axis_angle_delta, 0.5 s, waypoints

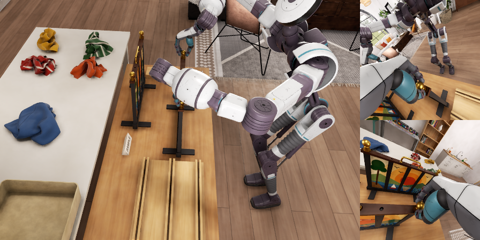R 623 -220 393, 0 3 -100, 82 -57 -1, 16, tips 20 39 153, 34 76 155, 8 76 154. L 690 216 393, 1 -1 -100, 76 65 0, 17, tips 21 -39 153, 34 -77 155, 9 -77 154. Base. Camera 884 1495 1453, -11 -73 -67, -99 11 4

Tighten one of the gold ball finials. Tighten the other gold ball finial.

right position: -0.1 0.1 0.0; rotation: -0.05 0.02 -1.00 23.7; gripper: 0.2; thumb: 0.3 2.0 -0.6; index: -0.2 -1.1 -0.3; middle: 0.0 -0.8 -0.3
left position: 0.0 -0.2 0.2; rotation: 0.03 0.01 -1.00 23.9; gripper: 0.2; thumb: 0.0 -1.9 -0.6; index: -0.2 1.2 -0.4; middle: -0.1 0.7 -0.3
base: 0.0 0.0 0.0
